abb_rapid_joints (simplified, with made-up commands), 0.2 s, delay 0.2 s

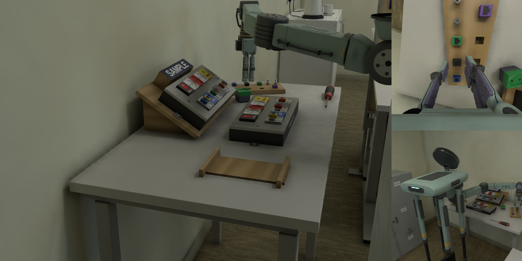R joints 25 97 90 56 85 93 84, 630 -530 58, 0 0 -100, -26 96 0, 36. Torso joints 618. Base. Camera 495 1167 464, 18 -92 -35, -98 -19 -1
MoveAbsJ [24.7,96.6,90.2,55.7,84.6,93.5,84.1], v10, fine, tool0;
g_MoveTo 36.2;
Set_torso [618.2];
Set_base [0.0,0.0,0.0];

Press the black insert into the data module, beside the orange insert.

MoveAbsJ [24.4,95.2,90.7,56.2,85.0,92.4,83.5], v30, fine, tool0;
g_MoveTo 9.2;
Set_base [-0.1,0.0,0.0];
